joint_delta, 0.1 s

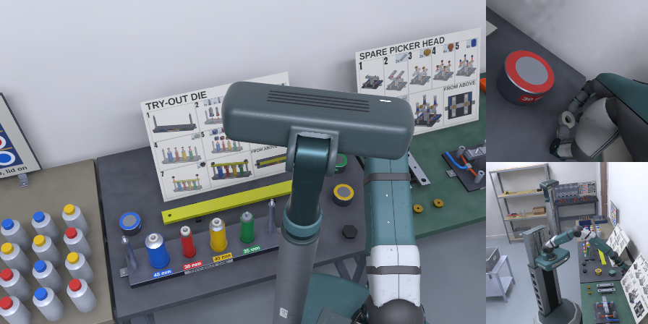R joints -27 54 78 10 0, 674 332 -5, 0 0 -100, 89 46 0, 11, tips 17 29 106, 17 67 107, 6 43 73. Torso joints 625. Base. Camera -392 78 1166, 56 30 -77, 46 -89 -1

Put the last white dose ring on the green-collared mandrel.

R499492508500499495t501502499i501497499m500500498 B500500500
